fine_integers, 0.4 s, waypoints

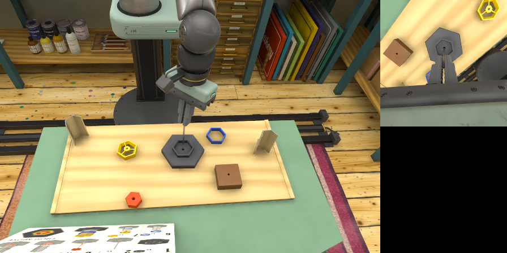R 615 131 896, 13 -10 -99, -64 -77 0, 3. Camera 1034 85 1401, -61 9 -78, 8 100 5
61547,13098,89577,28958,-10489,2366,332

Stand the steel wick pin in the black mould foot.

61585,13206,87136,28962,-10478,2368,0
